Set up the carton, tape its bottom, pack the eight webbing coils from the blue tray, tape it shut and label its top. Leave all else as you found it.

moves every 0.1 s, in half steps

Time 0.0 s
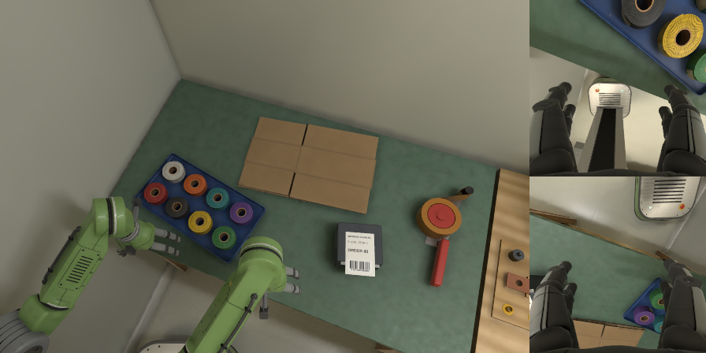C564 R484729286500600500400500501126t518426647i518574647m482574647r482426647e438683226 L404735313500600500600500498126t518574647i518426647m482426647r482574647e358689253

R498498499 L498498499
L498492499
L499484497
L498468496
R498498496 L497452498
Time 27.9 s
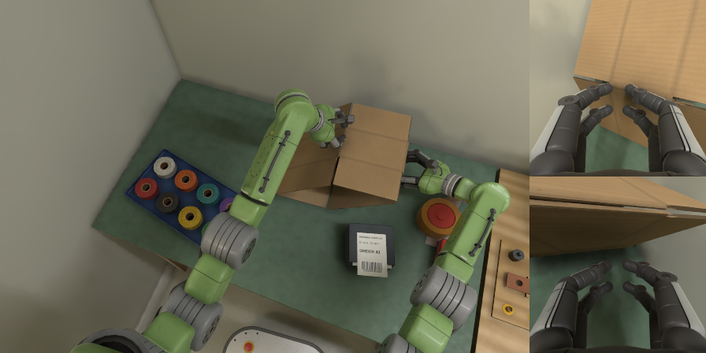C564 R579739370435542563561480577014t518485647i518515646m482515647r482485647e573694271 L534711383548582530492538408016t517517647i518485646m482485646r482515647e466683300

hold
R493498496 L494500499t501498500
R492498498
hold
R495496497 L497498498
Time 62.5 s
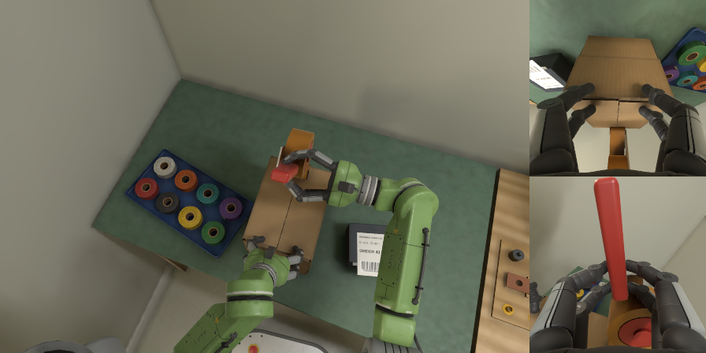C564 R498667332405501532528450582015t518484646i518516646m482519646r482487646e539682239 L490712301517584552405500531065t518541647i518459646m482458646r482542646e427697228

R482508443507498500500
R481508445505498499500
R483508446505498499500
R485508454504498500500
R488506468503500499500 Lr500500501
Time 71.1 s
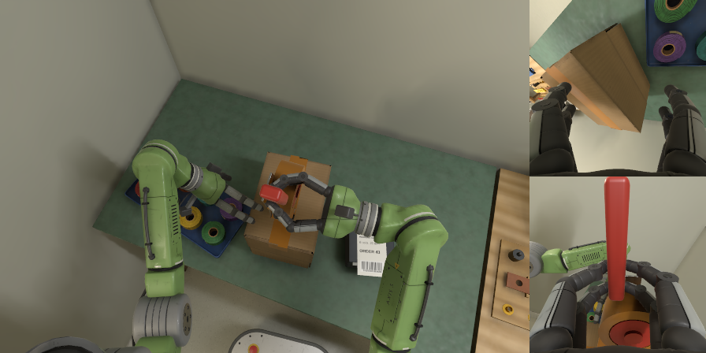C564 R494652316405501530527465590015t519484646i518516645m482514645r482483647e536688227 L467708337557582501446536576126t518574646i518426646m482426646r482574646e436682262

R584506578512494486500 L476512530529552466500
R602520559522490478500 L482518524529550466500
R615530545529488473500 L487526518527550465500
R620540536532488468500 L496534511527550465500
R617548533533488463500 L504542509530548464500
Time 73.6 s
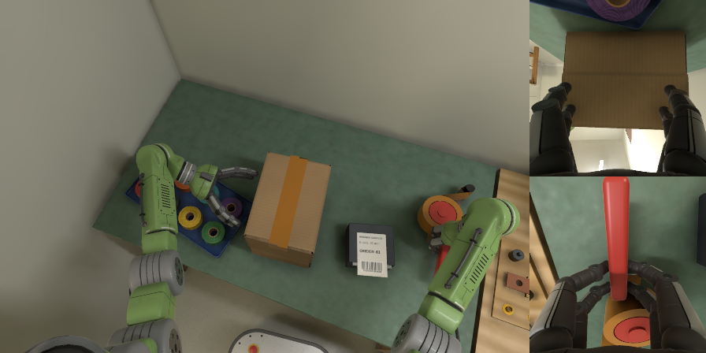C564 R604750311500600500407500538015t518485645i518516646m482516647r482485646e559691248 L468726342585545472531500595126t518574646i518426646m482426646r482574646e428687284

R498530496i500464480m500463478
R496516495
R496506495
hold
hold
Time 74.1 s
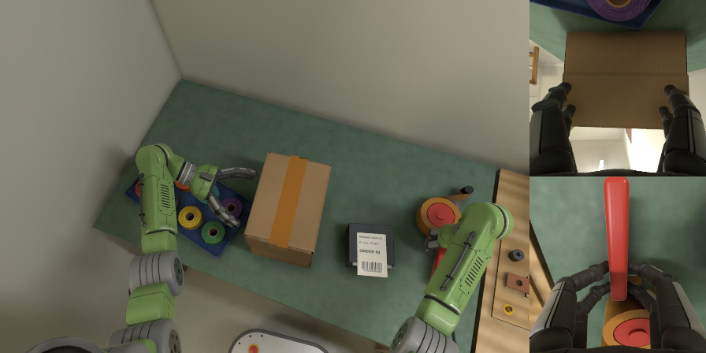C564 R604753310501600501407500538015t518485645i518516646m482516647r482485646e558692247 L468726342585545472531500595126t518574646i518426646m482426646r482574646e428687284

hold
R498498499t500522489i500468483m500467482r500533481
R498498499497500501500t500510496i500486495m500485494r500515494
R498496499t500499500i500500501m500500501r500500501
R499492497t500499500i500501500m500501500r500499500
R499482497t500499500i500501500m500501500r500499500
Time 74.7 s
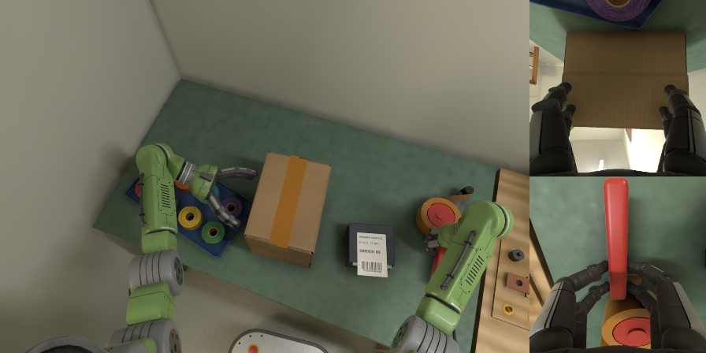C564 R604753310500600500407500538020t518483646i518519647m482518648r482482647e559692247 L468726342585545472531500595126t518574646i518426646m482426646r482574646e428687284

R499470497t500499499i500502499m500502499r500499499
R496450500502496501500t500496499i500504499m500504499r500496499
R487434502506492501500t500489500i500511499m500511499r500488499
R471438506516480504500t500484501i500515500m500515500r500481499
R453454510525468509500t500481501i500518500m500518500r500480500
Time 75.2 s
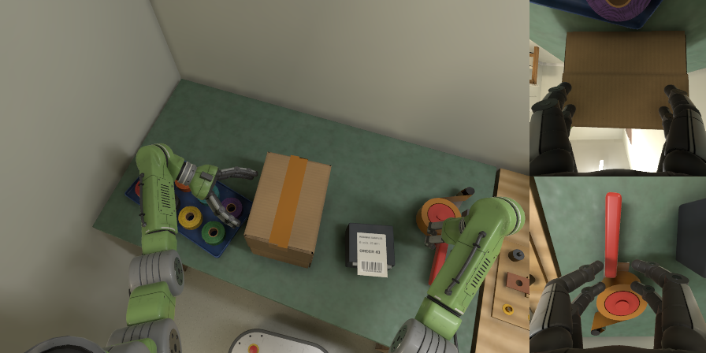C564 R600739312498600508404496528044t518470646i518530646m482530647r482469646e557691246 L468726342585545472531500595126t518574646i518426646m482426646r482574646e428687284

R436468514530456512500t500481501i500518500m500518500r500482500
R428476516535450515500t500481500i500519500m500519500r500483500
R422480520537448516500t500481500i500519500m500519500r500482500
R419480520537448516500t500484500i500519500m500519500r500481500
R416480521537448516500t500482500i500519500m500519500r500481500
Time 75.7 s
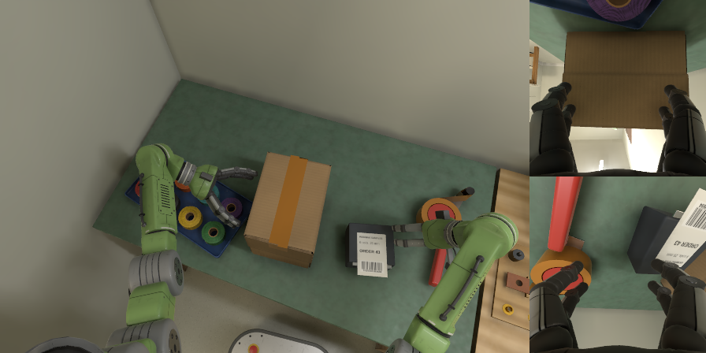C564 R579733318476591533404482480101t518441647i518558647m482558647r482442647e551695237 L468726342585545472531500595126t518574646i518426646m482426646r482574646e428687284

R415482520536448518500t500482500i500518500m500519500r500482500
R411484518536448518500t500489500i500513500r500487500
R411484518535446520500t500495500
R411488518535446520500t500499500
R414488517534448522500
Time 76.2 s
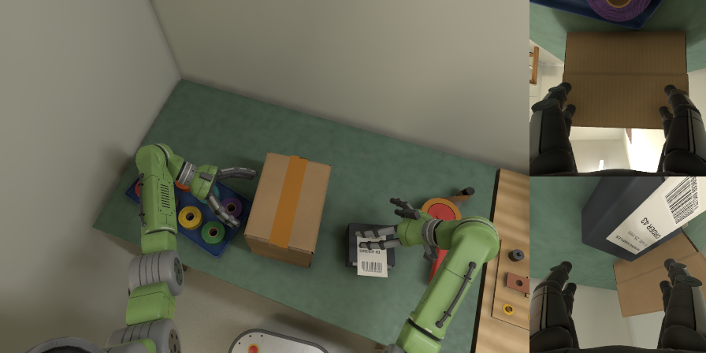C564 R555729323444573540429483432126t518426647i518574647m482574647r482425647e548697235 L468726342585545472531500595126t518574646i518426646m482426646r482574646e428687284

R415490516535448523500
R418492515535448523500
R421494512533450523500
R431494511529456521500
R449496508523466516500
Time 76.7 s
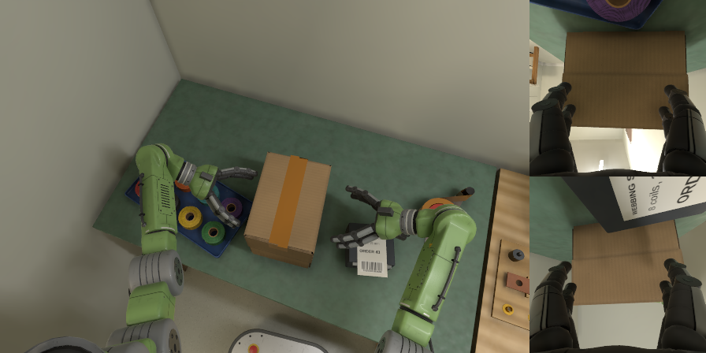C564 R535726327418550527467496406126t518426647i518574647m482574647r482426647e549697241 L468726342585545472531500595126t518574646i518426646m482426646r482574646e428687284

R467498504515478511500
R484498500508490507500
hold
R500500496500500500500
hold
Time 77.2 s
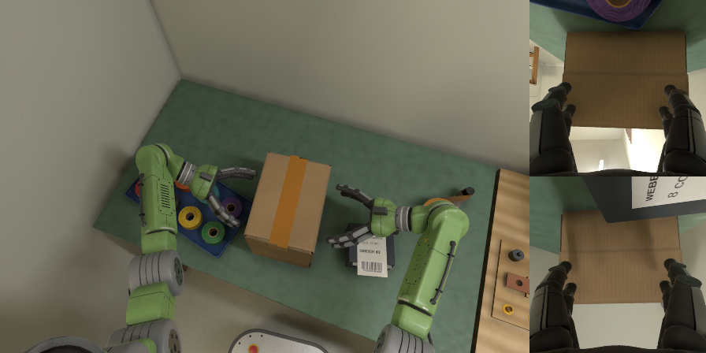C564 R531726327414546523474500403126t518426647i518574647m482574647r482426647e550696244 L468726342585545472531500595126t518574646i518426646m482426646r482574646e428687284

hold
R496498500 L505498499
R489498503 L510498499500498500500
R479498504 L517498498500496500500
R473496503 L523496497500494500500
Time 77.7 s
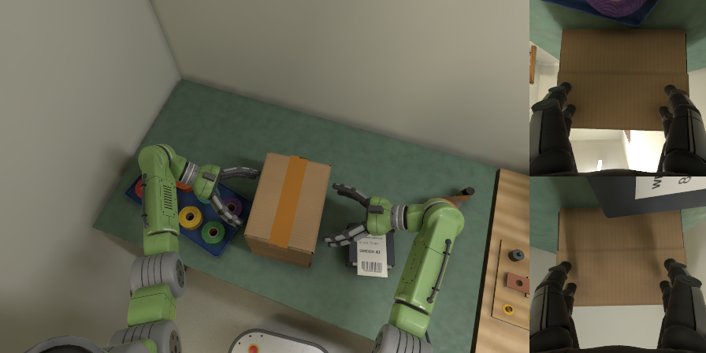C564 R528726328414546523474500403126t518426647i518574647m482574647r482426647e549697244 L470726343585545474529500596126t518574646i518426646m482426646r482574646e429688283

R473488503499500502500 L524488498498494499500
R476478505497500505500 L522476499495494497500
R484464504492502514500 L515462502486496492500
R488454505485504526500 L513454501474498485500
R487462506478506538500m500499500r500502500 L514464504461496480500r500500501
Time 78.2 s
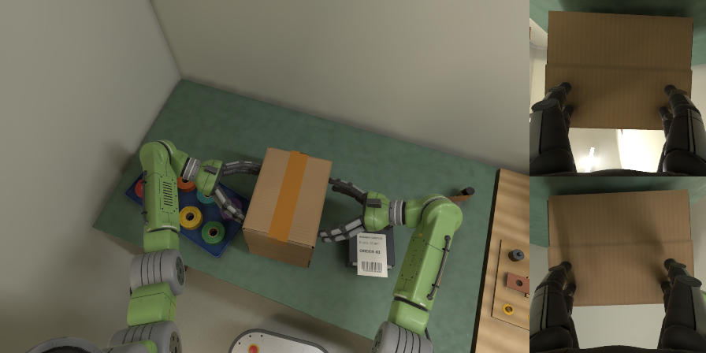C564 R525718330409536521473489404126t518426647i518574647m482576646r482425647e549695246 L474718343589535472526511596126t518574646i518426646m482423645r482574646e429686284

R486476508472508544500m500498500 L516478504453494478500m500503502
R487484506470512548500 L515484502449492476500m500504503
R487484506469514547500m500497501r500502501 L513484501448488475500m500505503
R489486503467516546500m500496501 L512484500447486479500m500506502
R490486501466518543500m500496502 L510484499447486484500m500507502
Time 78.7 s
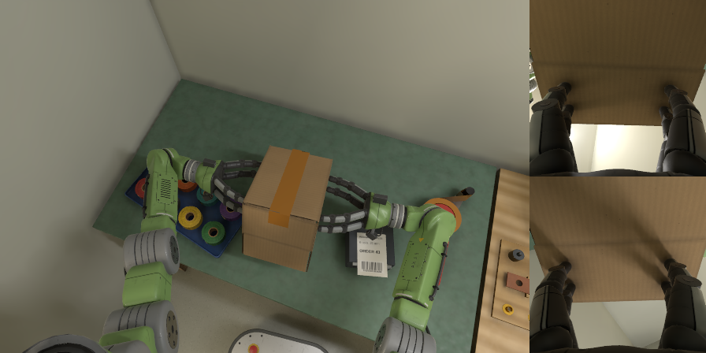C564 R524713332403505526475456414126t518426647i518574647m482576645r482425646e550695247 L475713345596504471524544586126t518574646i518426646m482423646r482575647e427680293

R494490499461520540500m500496502r500503502 L507488500447484488500
R496494500458520536500i500499500m500496502 L506494501446484494500m500506502
R496502500454520531500m500499500r500501500 L506502501444486498500m500501501
R493508500451518529500m500501500 L506510501443486502500i500502501m500498499e504524470
R493516500449516528500i500498501r500499499e478520462 L507518500443488507500m500497499e507530465
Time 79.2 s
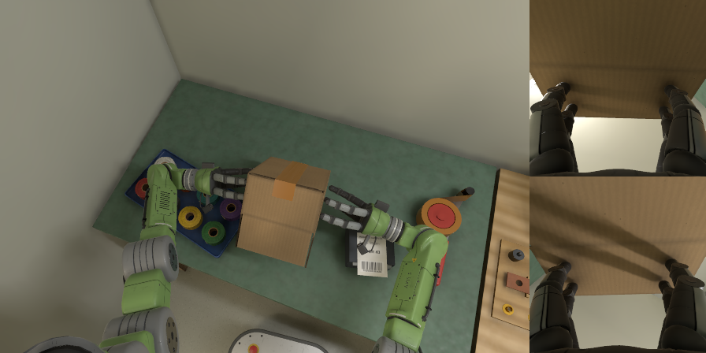C564 R524713332411490544483417446126t518425646i518575646m482573647r482427647e547699239 L475713348598489487516583554126t518574646i518425646m482428647r482574647e426682290

R493522500448516526500i500497501 L507524500444488509500
R491528499448516523500t501501501 L509528501445488512500t500499501i500502502
R491526499447516520500 L510526499444490514500i500503502m500499500
R490522497447516520500 L509522496445490515500
R489516498445516519500i500497502 L509518496444488516500t501499500
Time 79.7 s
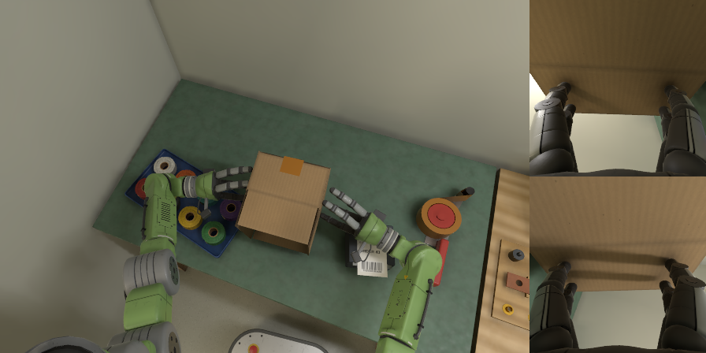C564 R525719332419498559497400492126t518425647i518575646m482574647r482427646e542702230 L474719349600497499503600508126t518575647i518425647m482426647r482574647e426685284

R489512498445516519500t501502500 L509514496445488519500
R488510497446516517500i500497502 L509512496447490520500i500503501
R488504497445516515500 L509506496449490521500
R489498498444516514500t502503501 L509500496448490523500
R490494497444516514500 L510496494448490526500t501498501i500504501
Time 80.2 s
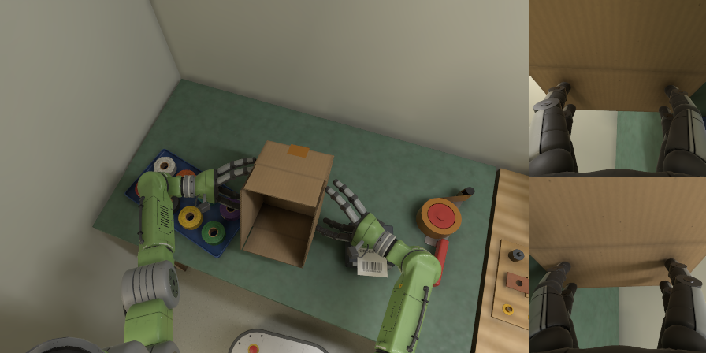C564 R525721332426518565514410540126t518425646i518575646m482574647r482427646e538701222 L474721350599517504486590460126t518575646i518425646m482426647r482574647e428683277

R489494496444514514500 L508496493450490527500
R489496496443514511500i500496501 L508500493449490528500t502498501
R489502498443512511500 L507504495449492528500
R489512498443512511500 L507514495451494529500i500504502
R489522498441512510500t502504502i500496502 L509524496452496532500t502497502i500504502
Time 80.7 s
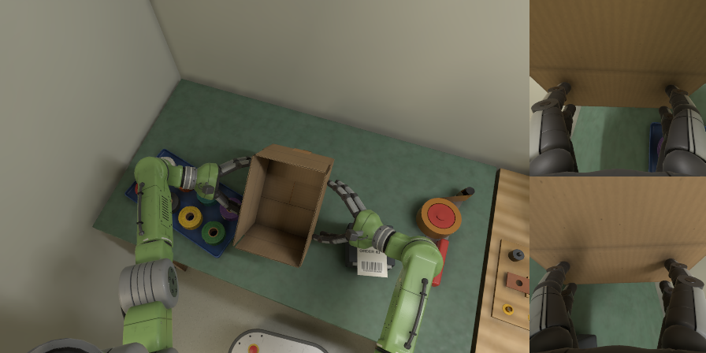C564 R524723330430542558529442576126t518424646i518574646m482574647r482427646e537697222 L473723349591541497471558424126t519575646i518425646m482426647r482574647e429677277

R490528497442510508500t502505502 L509532496451496534500t501496502
R489532498442508508500 L507534495451498534500i500505502
R489532498440506507500 L508534493452498532500
R489530498442506508500t501505502 L507532495455500534500
R491528499455504506500 L510532494463500527500
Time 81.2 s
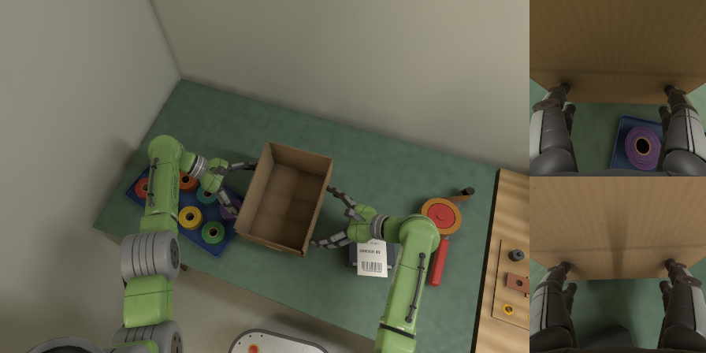C564 R524732329429560536537489592126t518425646i518575647m482573647r482427646e541692232 L472732349577560477463511408126t518574647i518425646m482426647r482574647e431669290

R491530499467502504500t502505502 L510534494475502520500t502496501i500506502
R492532498480502502500t502506502i500495501 L509536492486502513500
R491534499 L508536491t502496500
R491534499 L508538491
R493534500t503506502i500494502 L507536492i500507503
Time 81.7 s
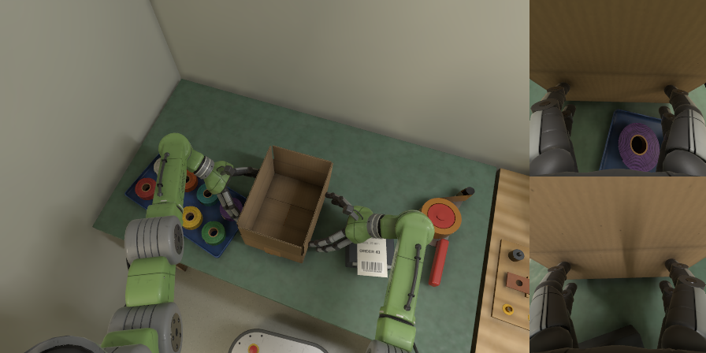C564 R523741328428563529537500593126t518425646i518575646m482573647r482427646e542691238 L472741349572563470462500407126t518574646i518424646m482426647r482574647e432669297

R496526500 L506526494t502497501i500508503
R501512498 L502514497
R513496494t502507503i500494503 L490498501i500509503
R523482488 L478484506t501497502
R526478487t499500500i500501500 L475478507t499500501i500499500
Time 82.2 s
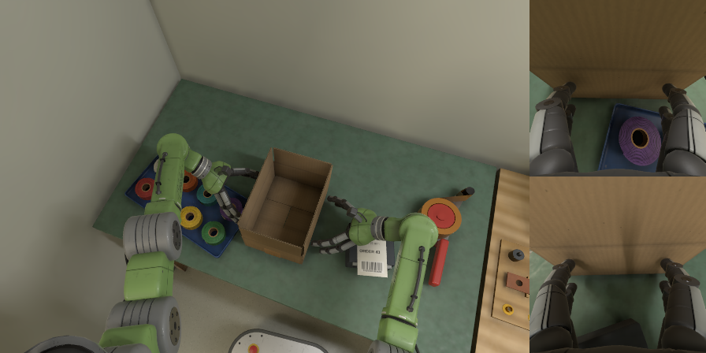C564 R527741327428563529538500593122t521432649i518570648m482573647r482427646e543691237 L469742350572563470462500407123t520571647i518432649m482426647r482574647e431669299

R520484489t498496498i500504498 L479482504t499502500i500495499
R511492493t498495498i500504498 L488490500i500494498
Ri500503499
hold
Lt499501500
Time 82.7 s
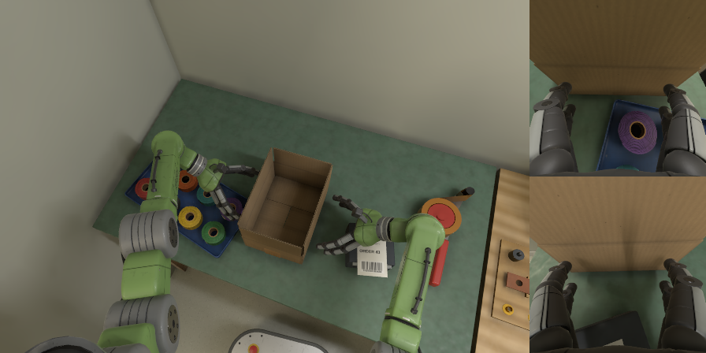C564 R529740326428563529538500593126t519426647i518574647m482573647r482427646e543691237 L467740351572563470462500407126t519573647i518426647m482426647r482574647e430667300

hold
hold
hold
R500498496
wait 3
R510486499503498499500t500506500i500494500m500495500r500506500 L496494502503502506500t500494500i500506500m500506500r500494500
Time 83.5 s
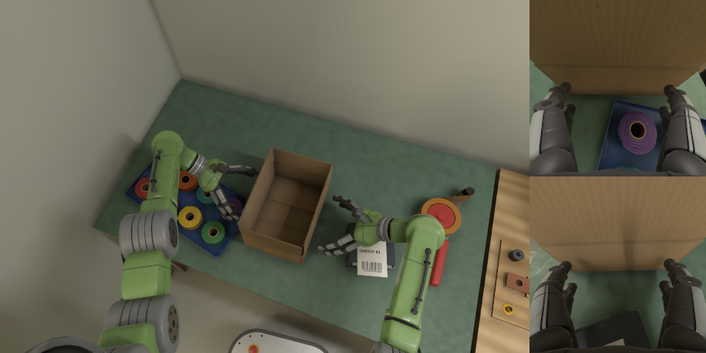C564 R529740326428563529538500593126t519426647i518574647m482573647r482427646e543691237 L467740351572563470462500407126t518574647i518426647m482426647r482574647e430667300

R523470500505498499500t500511500i500489500m500489500r500512500 L492490509508504514500t500489500i500511500m500511500r500489500e507506492
R546446501511496497500t500511500i500489500r500512500 L486484517516508525500t500489499i500511499m500511499r500489499e513516485
R564426500516494496500t500509499i500490499m500490499r500511499 L480480523521512535500t500491499i500511499m500510499r500490499e522518482
R578412501519494495500t500506500i500490500m500490500r500511500 L473474531525516544500t500494499i500511499m500511499r500490499e526508487
R585410500520494493500t500505500i500489500m500490500r500512500 L471476534528516548500t500494500i500513500m500512500r500488500e528502491
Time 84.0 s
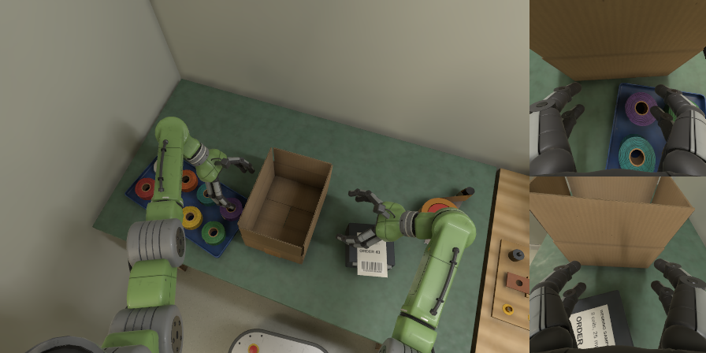C564 R541725326429562534534489593102t519441647i518558647m482559647r482443646e548687238 L461737357551583476454503411101t518560647i518442646m482442646r482558647e434670296

R587410501522492494500t500506500i500488500m500489500r500513500 L470476536529516549500t500494500i500513500m500513500r500488500e530498492
R589410502522492494500t500507500i500489500m500490500r500512500e524476514 L471476534529518549500t500493500i500506500m500506500r500489500e532498493
R589412502522492494500t500508500i500489500m500489500r500505500e551462527 L472476532528516548500t500493500i500506500m500505500r500495500
R589412502520492493500t500508500i500495500m500496500r500505500 L474480529524514542500t500492500m500504500r500496500
R584414502519492495500t500508500i500496500m500496500 L481484521519510532500i500501500m500501500r500499500
